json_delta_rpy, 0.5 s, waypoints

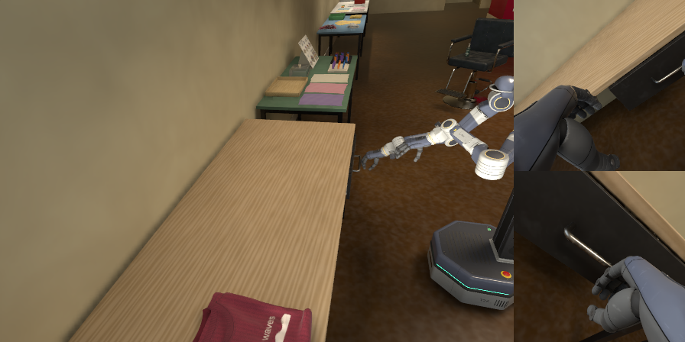R 695 -114 676, 25 0 -97, 97 1 25, 16, tips 15 32 124, 21 62 125, 4 62 125, -12 63 122, -28 65 109. L 521 146 923, 24 -1 -97, -97 0 -24, 75, tips 15 -2 124, 21 -92 126, 4 -92 125, -13 -92 122, -27 -93 108. Base. Camera 732 1693 1801, 30 -79 -54, -95 -31 -9

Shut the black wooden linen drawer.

{"right": {"position": {"x": 11.4, "y": 0.5, "z": -0.9}, "rotation": {"roll": 0.0, "pitch": 0.3, "yaw": 0.0}, "grip": 0.17, "thumb": {"thumb_x": -0.1, "thumb_y": -0.1, "thumb_z": 0.0}, "index": {"index_x": 0.8, "index_y": -0.5, "index_z": 0.2}, "middle": {"middle_x": 0.3, "middle_y": 1.5, "middle_z": 0.0}, "little": {"little_x": 0.1, "little_y": -0.1, "little_z": 0.0}}, "left": {"position": {"x": 0.3, "y": 0.1, "z": -0.2}, "thumb": {"thumb_x": 0.0, "thumb_y": 0.3, "thumb_z": -0.7}, "index": {"index_x": 0.1, "index_y": 0.1, "index_z": 0.4}, "middle": {"middle_x": 0.0, "middle_y": 0.1, "middle_z": 0.1}, "ring": {"ring_x": 0.7, "ring_y": 0.0, "ring_z": -0.3}, "little": {"little_x": 0.0, "little_y": -0.2, "little_z": -0.1}}}
